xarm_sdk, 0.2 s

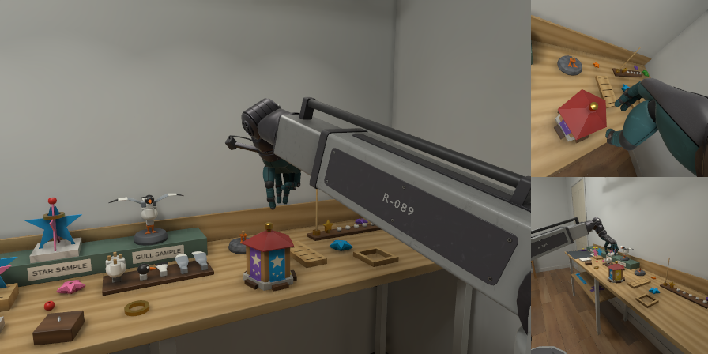R 668 -87 1025, -1 0 -100, 50 -87 -1, 45, tips 15 17 122, 23 77 123, 7 78 123, -9 31 78, -18 32 70. Base. Camera -6 426 1216, 81 -57 -15, -58 -81 -2
arm.set_servo_cartesian([667.7, -87.0, 1025.5, -179.7, 0.5, 29.7])
arm.set_gripper_position(414)
arm.move_thumb(14.5, 17.1, 122.1)
arm.move_index(23.5, 77.0, 122.8)
arm.move_middle(6.6, 77.7, 123.1)
arm.move_ring(-8.6, 31.2, 78.4)
arm.move_little(-18.1, 32.1, 70.2)
base.move(0.0, 0.0, 0.0)

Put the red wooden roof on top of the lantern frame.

finish()
